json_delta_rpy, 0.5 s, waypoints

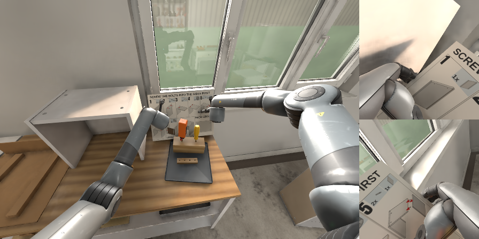R 784 -297 939, 76 36 -53, 29 -93 -22, 96, tips 17 -11 122, 28 100 125, 6 105 125, -18 105 121. L 787 31 938, 76 -37 -53, -32 -93 20, 96, tips 17 12 122, 29 -101 125, 6 -105 124, -18 -105 121. Base. Head -9 39. Camera 135 -13 1429, 77 -12 -63, -15 -99 0

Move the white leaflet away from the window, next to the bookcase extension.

{"right": {"position": {"x": -3.3, "y": 7.4, "z": 17.4}, "rotation": {"roll": 0.0, "pitch": -0.1, "yaw": 0.8}, "grip": 0.86, "thumb": {"thumb_x": 0.1, "thumb_y": -0.1, "thumb_z": 0.0}, "index": {"index_x": -0.9, "index_y": -11.6, "index_z": 2.9}, "middle": {"middle_x": 0.0, "middle_y": 1.0, "middle_z": 0.0}, "ring": {"ring_x": -0.5, "ring_y": 0.3, "ring_z": 0.0}}, "left": {"position": {"x": -4.5, "y": -6.5, "z": 17.6}, "rotation": {"roll": 0.0, "pitch": -0.2, "yaw": -0.7}, "grip": 0.87, "thumb": {"thumb_x": 0.0, "thumb_y": 0.8, "thumb_z": 0.4}, "index": {"index_x": -1.0, "index_y": 11.9, "index_z": 2.5}, "middle": {"middle_x": 0.0, "middle_y": 0.2, "middle_z": 0.0}, "ring": {"ring_x": -0.1, "ring_y": 0.0, "ring_z": 0.0}}}
